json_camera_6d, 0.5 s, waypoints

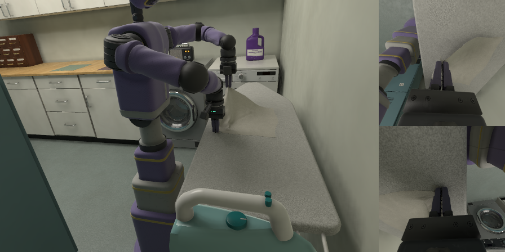R 104 11 915, 9 90 43, -93 -8 35, 2. L 175 -186 1045, 9 90 43, 96 5 -29, 2. Camera 1307, -9 -90 -43
{"right": {"position": [0.104, 0.011, 0.915], "rotation": [-0.344, 0.434, -0.833, -0.935, -0.075, 0.347], "gripper": 0.002}, "left": {"position": [0.175, -0.186, 1.045], "rotation": [0.283, -0.436, 0.855, 0.955, 0.046, -0.292], "gripper": 0.002}}

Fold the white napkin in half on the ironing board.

{"right": {"position": [0.103, -0.041, 0.863], "rotation": [-0.188, 0.443, -0.876, -0.978, -0.003, 0.209], "gripper": 0.000}, "left": {"position": [0.175, -0.186, 1.045], "rotation": [0.282, -0.436, 0.854, 0.955, 0.046, -0.292], "gripper": 0.005}}
